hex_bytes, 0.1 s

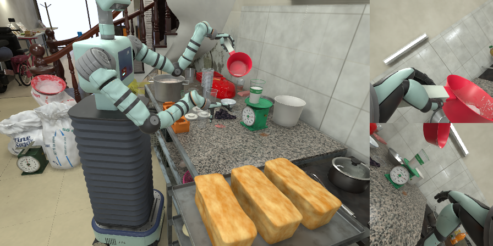R 210 505 1037, 46 89 2, 84 -44 31, 81, tips 13 -23 96, 18 101 97, 3 101 98. L 281 195 1367, 51 85 -11, -85 48 -20, 27, tips 13 -18 105, 18 -57 105, 3 -58 105. Base. Camera 731, 1 47 88, 100 -3 0

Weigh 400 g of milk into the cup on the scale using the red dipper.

8008008008008008000008008008008008008008008008008968B978D7E1849891DB0800800800800800800800800800800800800
